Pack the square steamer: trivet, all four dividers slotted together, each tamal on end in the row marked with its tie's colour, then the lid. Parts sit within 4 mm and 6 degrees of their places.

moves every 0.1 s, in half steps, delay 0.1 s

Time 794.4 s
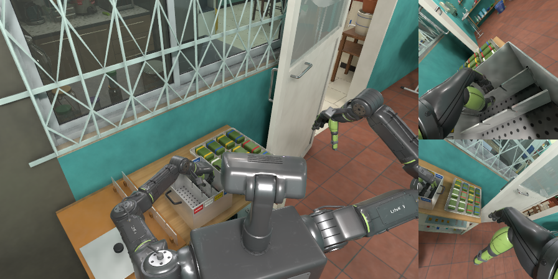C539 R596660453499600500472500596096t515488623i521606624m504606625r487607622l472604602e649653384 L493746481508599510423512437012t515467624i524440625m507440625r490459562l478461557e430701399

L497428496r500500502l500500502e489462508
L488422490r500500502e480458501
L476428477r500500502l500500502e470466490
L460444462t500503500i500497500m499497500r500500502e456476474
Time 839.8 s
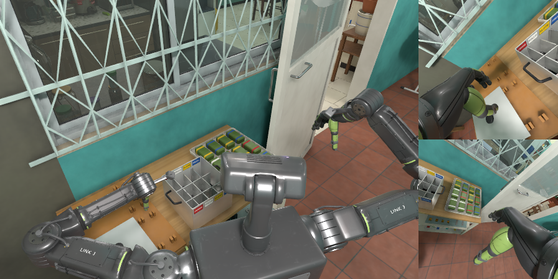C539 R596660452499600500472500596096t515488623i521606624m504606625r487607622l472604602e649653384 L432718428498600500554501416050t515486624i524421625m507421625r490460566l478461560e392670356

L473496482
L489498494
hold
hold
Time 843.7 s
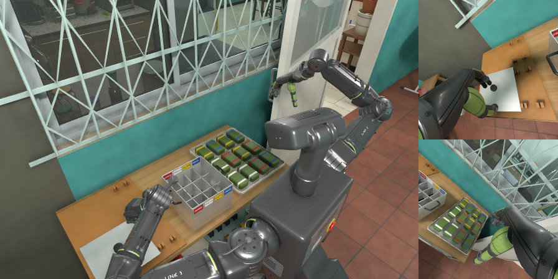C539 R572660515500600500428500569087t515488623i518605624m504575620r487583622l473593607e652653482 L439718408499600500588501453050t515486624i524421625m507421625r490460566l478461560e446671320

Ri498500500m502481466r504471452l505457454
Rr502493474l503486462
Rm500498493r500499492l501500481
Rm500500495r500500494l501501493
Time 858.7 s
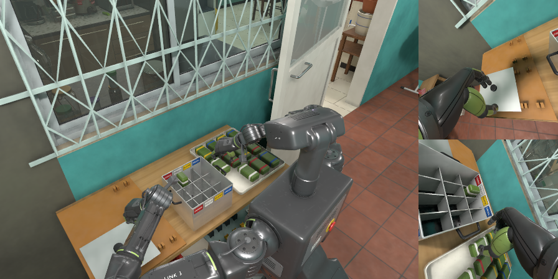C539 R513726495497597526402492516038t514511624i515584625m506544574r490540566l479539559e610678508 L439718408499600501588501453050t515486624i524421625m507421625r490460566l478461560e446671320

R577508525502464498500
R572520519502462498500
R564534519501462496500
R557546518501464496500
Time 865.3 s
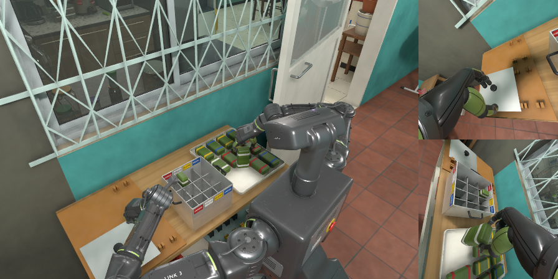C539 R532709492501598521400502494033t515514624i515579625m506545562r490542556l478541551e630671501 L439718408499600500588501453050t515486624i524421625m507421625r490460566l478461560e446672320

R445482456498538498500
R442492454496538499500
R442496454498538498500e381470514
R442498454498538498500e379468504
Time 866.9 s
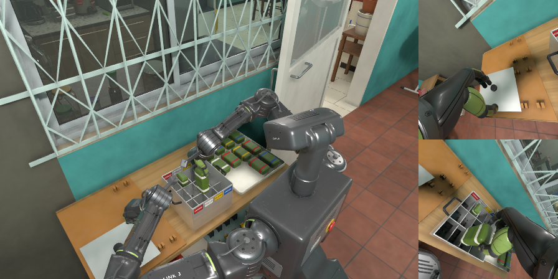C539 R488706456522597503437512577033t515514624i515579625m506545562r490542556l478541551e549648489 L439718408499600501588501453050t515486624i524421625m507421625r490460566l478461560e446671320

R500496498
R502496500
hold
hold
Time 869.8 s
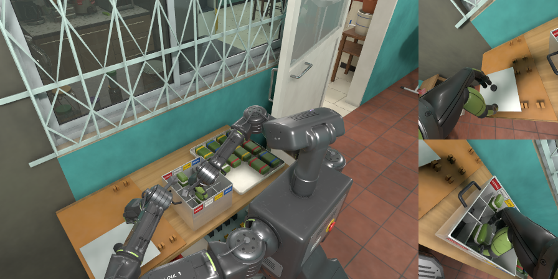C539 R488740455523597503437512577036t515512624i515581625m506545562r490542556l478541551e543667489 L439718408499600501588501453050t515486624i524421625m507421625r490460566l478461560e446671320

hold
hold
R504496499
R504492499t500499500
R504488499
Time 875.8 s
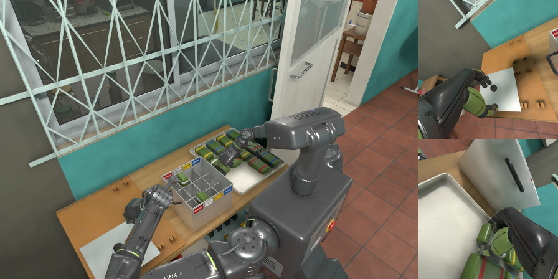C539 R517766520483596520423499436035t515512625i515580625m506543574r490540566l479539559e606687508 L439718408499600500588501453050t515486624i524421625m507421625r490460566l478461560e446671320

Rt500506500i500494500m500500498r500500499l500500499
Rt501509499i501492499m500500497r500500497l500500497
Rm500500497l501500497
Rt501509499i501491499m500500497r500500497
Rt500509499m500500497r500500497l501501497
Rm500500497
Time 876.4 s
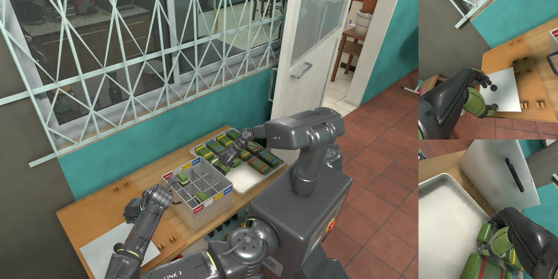C539 R517766520483596520423499436033t515514624i516579625m506543571r490540563l479539557e606687508 L439718408499600500588501453050t515486624i524421625m507421625r490460566l478461560e446671320

Rm500500497r500500497l500500498
Rm500500497r500501497l500500498
R500490498
R500480498m500500497r500501498l500501498
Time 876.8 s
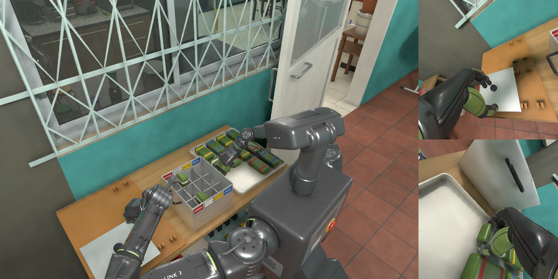C539 R517766520483596520423499436032t515514624i515579625m506544566r490540558l479540553e606687508 L439718408499600500588501453050t515486624i524421625m507421625r490460566l478461560e446671320

R502462498
R502442498e512470502
R502420500m500501499r499501499l500501499e516462502
R502408498500502500500e516456502
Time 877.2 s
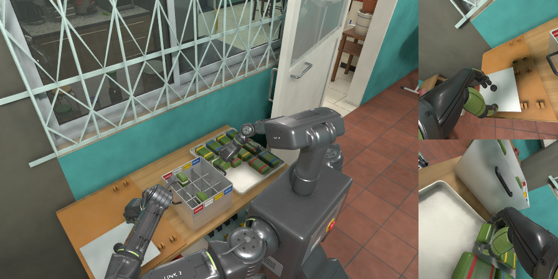C539 R516757520482596520423499436032t515514624i515579625m506544564r490541557l479540552e608683508 L439718408499600500588501453050t515486624i524421625m507421625r490460566l478461560e446671320

R499404496500506500500
R499406494500512500500m500501499r500502499l500501500
R495410493498520500500
R492416489498528500500
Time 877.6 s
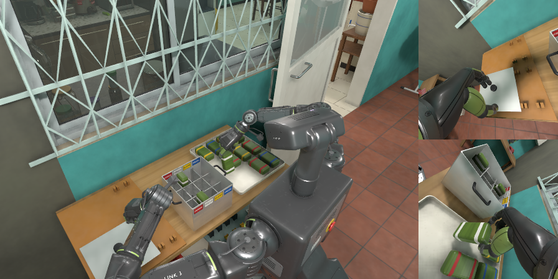C539 R516737519484596521419499442033t515514624i516579625m506545563r490543556l478542551e612675508 L439718408499600500588501453050t515486624i524421625m507421625r490460566l478461560e446672320

R492420487498534500500
R492424487498538500500e511456494
R492424485498538500500
R489424483498538500500
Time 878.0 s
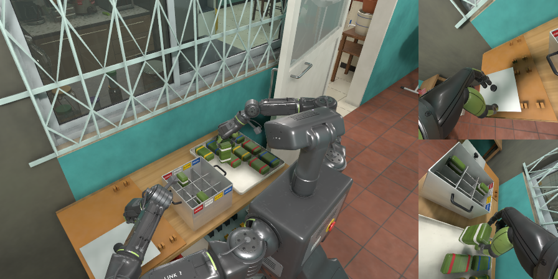C539 R514721517489597523407498464033t515514624i516579625m506545562r490543556l478542551e615667507 L439718408499600500588501453050t515486624i524421625m507421625r490460566l478461560e446672320

R485434478498538500500
R480446473498540500500
R474462463498540500500
R467476455498538500500
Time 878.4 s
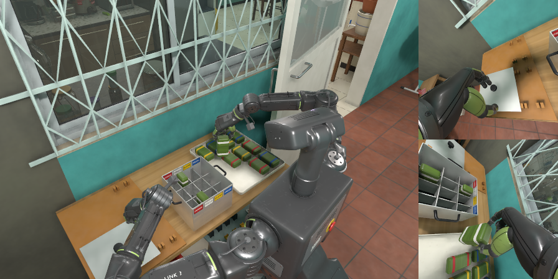C539 R511708512496597523400498491033t515514624i515579625m506545562r490543556l478542551e613659506 L439718408499600500588501453050t515486624i524421625m507421625r490460566l478461560e446672320

R462488449498538500500
R457496446496538501500e433466500
R457498444496538501500
R459498444498540500500
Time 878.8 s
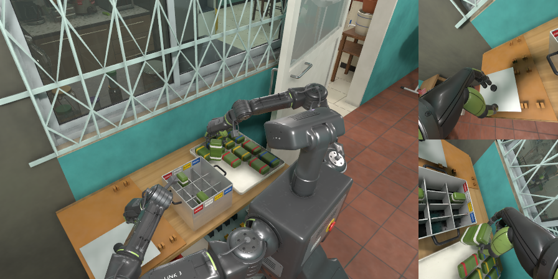C539 R503707501503598521402499519033t515514624i515579625m506545562r490543556l478542551e601652506 L439718408499600500588501453050t515486624i524421625m507421625r490460566l478461560e446671320

R459498444498540500500
R459498444498538500500
R459496444498538500500e407474472
R459496444498538500500e406476466
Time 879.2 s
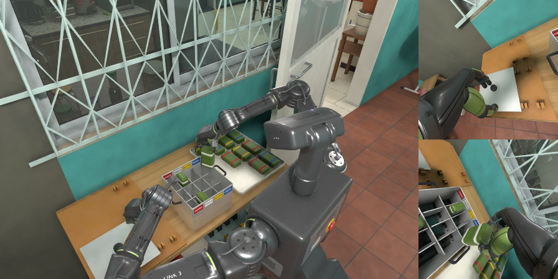C539 R494707489510598518411500546033t515514624i515579625m506545562r490543556l478542551e582647504 L439718408499600500588501453050t515486624i524421625m507421625r490460566l478461560e446671320

R459496446498538500500e407482462
R459498446498536500500e410488457
R462500449498532500500e420492454
R466498453498528500500
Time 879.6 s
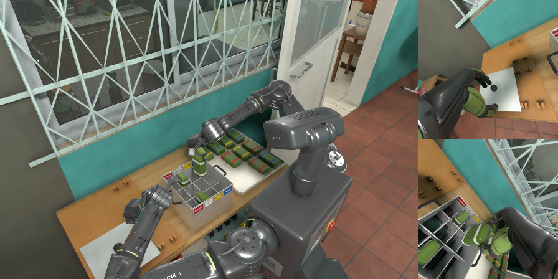C539 R485707476515598513427502569033t515514624i515579625m506545562r490543556l478542551e562643495 L439718408499600500588501453050t515486624i524421625m507421625r490460566l478461560e446671320

R472496460500520502500
R479496469500512502500
R487496480
R492496489
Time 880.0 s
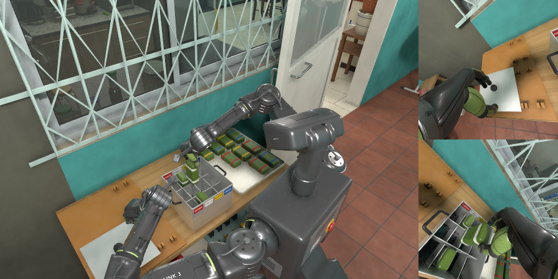C539 R478707468516598510437502578033t515514624i515579625m506545562r490543556l478542551e550642487 L439718408499600501588501453050t515486624i524421625m507421625r490460566l478461560e446672320

R499498494
R502498498
hold
hold
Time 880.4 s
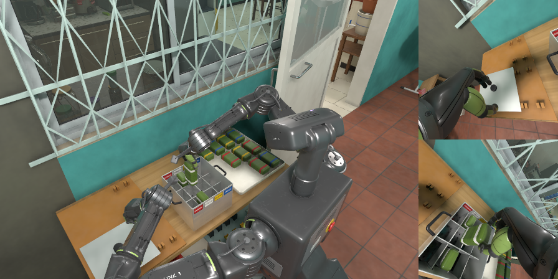C539 R478707467516598510437502578033t515514624i515579625m506545562r490543556l478542551e548643486 L439718408499600501588501453050t515486624i524421625m507421625r490460566l478461560e446672320

hold
hold
R504496501
R506496501
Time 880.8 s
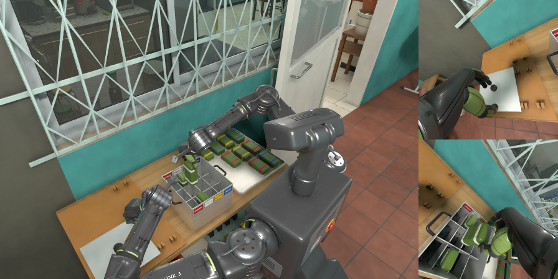C539 R477707467516598510437502578033t515514624i515579625m506545562r490543556l478542551e548643486 L439718408499600501588501453050t515486624i524421625m507421625r490460566l478461560e446672320

hold
hold
hold
R502504500
R502514502
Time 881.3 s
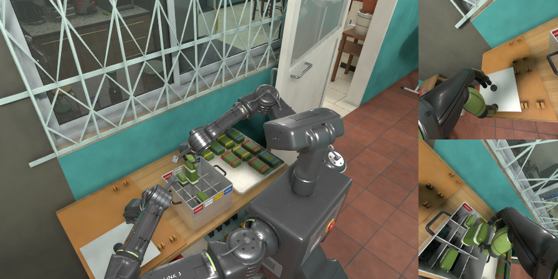C539 R478707468516598510437502578033t515514624i515579625m506545562r490543556l478542551e549643486 L439718408499600501588501453050t515486624i524421625m507421625r490460566l478461560e446672320

R504530501
R504542501500498502500
R502554502e490522503
R502564502
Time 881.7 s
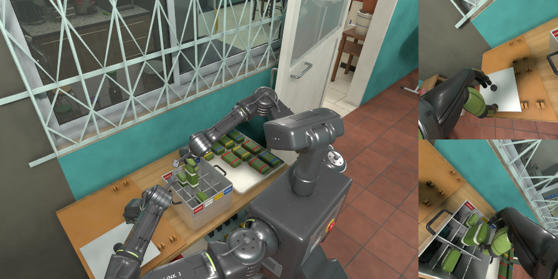C539 R478714468516598510436502577033t515514624i515579625m506545562r490543556l478542551e548646487 L439718408499600501588501453050t515486624i524421625m507421625r490460566l478461560e446672320

R502568500
R502570500
R502564500
R504554499
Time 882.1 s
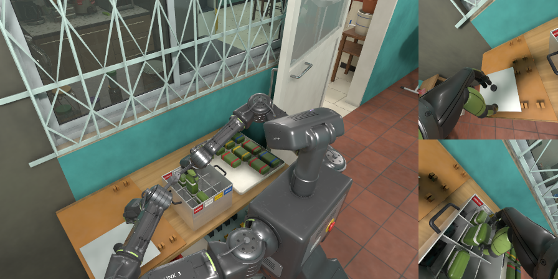C539 R478729468516598510436502577033t515514624i515579625m506545562r490543556l478542551e545654488 L439718408499600501588501453050t515486624i524421625m507421625r490460566l478461560e446671320

R504538499e489518496
R502526500
R502514500
R502508500t501506500i500493500
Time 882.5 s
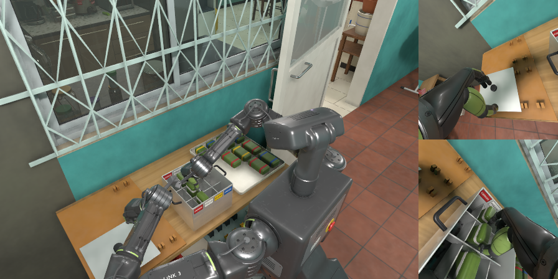C539 R478739468515598510436502577033t515514624i515579625m506545562r490543556l478542551e542659487 L439718408499600501588501453050t515486624i524421625m507421625r490460566l478461560e446671320

R502502502t500502500i500498500
Rt500499500i500501500
Rt500497500i500504500
hold
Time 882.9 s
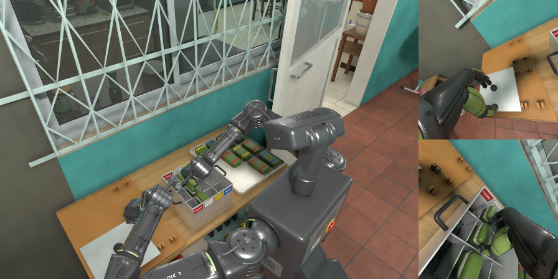C539 R478740468515598510436502577036t515512624i515580625m506545562r490543556l478542551e542660487 L439718408499600501588501453050t515486624i524421625m507421625r490460566l478461560e446671320

hold
hold
hold
R502492500
R502484500m500499505r500498504l501498503
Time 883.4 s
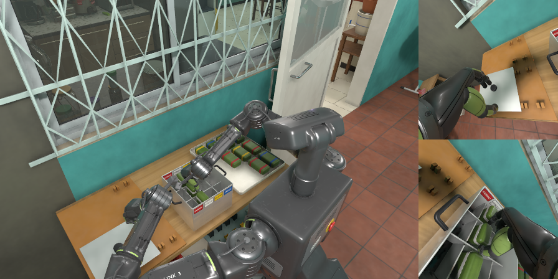C539 R478740468515598510436502577039t515510624i515583625m506545562r490543556l478542551e542660487 L439718408499600501588501453050t515486624i524421625m507421625r490460566l478461560e446671320

R504470501m500498507r500499503l500499503
R507458503500498500500m500499507l500499502
R514452512500492500500m500500506r500497504l501498503
R524454525500484500500m500500504r500497504l501498503
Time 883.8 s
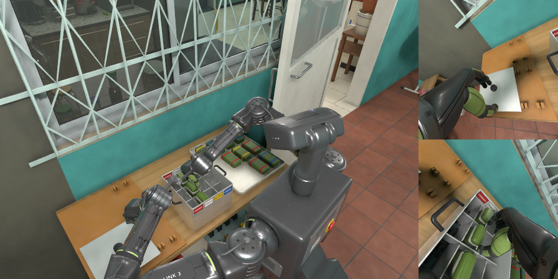C539 R479734468515598511435502576038t515510624i515583625m506544570r490542559l478541554e544657488 L439718408499600501588501453050t515486624i524421625m507421625r490460566l478461560e446671320

R536464539500478500500m500500503r500498504l501498503
R546476550502470500500m500500502l500500502e577476543
R551488559502466500500r500500502l500500502e590484545
R554494561502464500500e596496544
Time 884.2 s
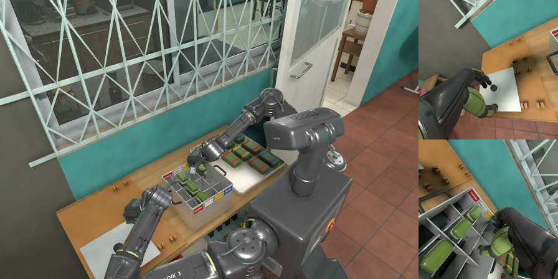C539 R486727478512598514422501562038t515510624i515583625m506544574r490539564l479539557e557651496 L439718408499600501588501453050t515486624i524421625m507421625r490460566l478461560e446671320

R556496560502464500500r500500502l500500502e603502541
R556498560502464500500r500501501e604506533
R556500560500464500500r500501501e605510524
R556498560502464500500e604510517
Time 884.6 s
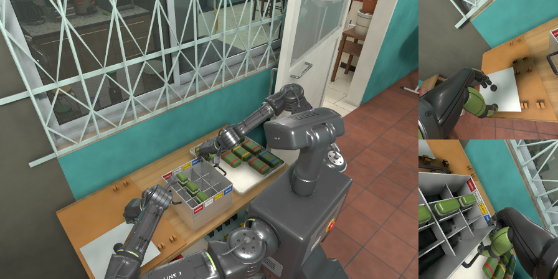C539 R497727491507598518408500539038t515510624i515583625m506544574r490540565l478539559e579651504 L439718408499600501588501453050t515486624i524421625m507421625r490460566l478461560e446671320

R556498560502466500500e599512509
R556498560502464500500e600522505
R556500560502464500500e593530500
R555504558502464500500e584530495
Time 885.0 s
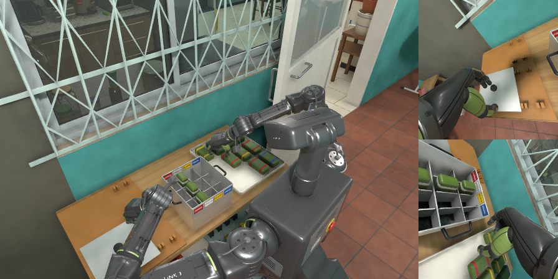C539 R509726504501598521401498513038t515510624i515583625m506544574r490540566l478539560e601654507 L439718408499600501588501453050t515486624i524421625m507421625r490460566l478461560e446671320

R551512555502462500500e570534493
R548520551502462500500e554536494
R541536544502462500500
R536548539504462499500
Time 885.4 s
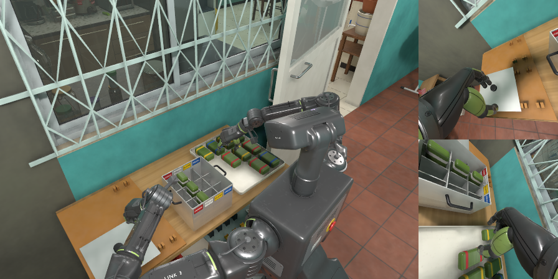C539 R519730517494597522401497487038t515510624i515583625m506544574r490540566l478539560e616662506 L439718408499600500588501453050t515486624i524421625m507421625r490460566l478461560e446671320

R533558533504462499500
R531560532502462500500
R531564530502462500500
R529562530504462501500
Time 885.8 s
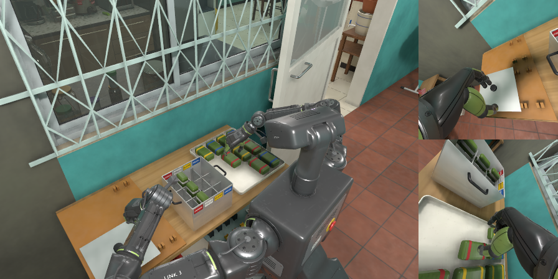C539 R525743525489597522408498461038t515510624i515583625m506544574r490540566l478539560e619669506 L439718408499600500588501453050t515486624i524421625m507421625r490460566l478461560e446671320

R527558528502466502500
R524550525502470502500
R517536518502478500500
R510520511502486500500
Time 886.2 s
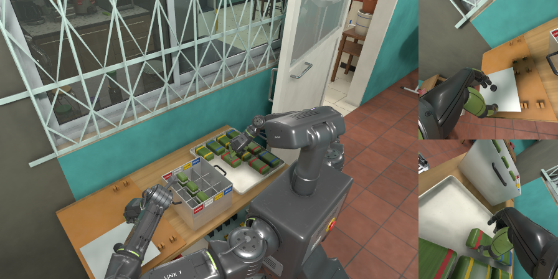C539 R531755531483596520420498441038t515510624i515583625m506544574r490540566l478539560e617678506 L439718408499600500588501453050t515486624i524421625m507421625r490460566l478461560e446671320

R505508503502492500500
hold
R502498498
hold
hold
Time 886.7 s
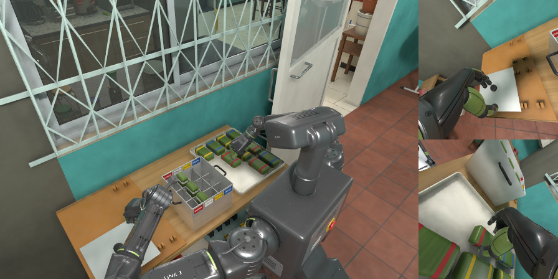C539 R531757532482596520423499437038t515510624i515583625m506544574r490540566l478539560e616680507 L439718408499600500588501453050t515486624i524421625m507421625r490460566l478461560e446671320

hold
R500498498
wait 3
R500504498
R500510500
R500520500500498500500
